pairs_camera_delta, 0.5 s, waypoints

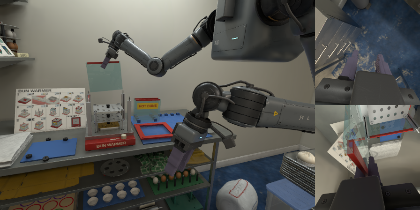R -347 -249 1092, -50 87 5, 35 25 -90, 8. L 49 169 462, -38 90 19, 58 8 81, 42. Base. Camera 482, 5 -97 -25

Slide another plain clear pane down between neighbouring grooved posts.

R: position x=+0 y=+16 z=+4 rotation rx=-0.1 ry=+0.0 rz=+0.2 grip=-8 | L: position x=+0 y=+0 z=+0 rotation rx=+0.1 ry=+0.1 rz=-0.1 | base forward=+0 left=+0 turn_left=+0.0
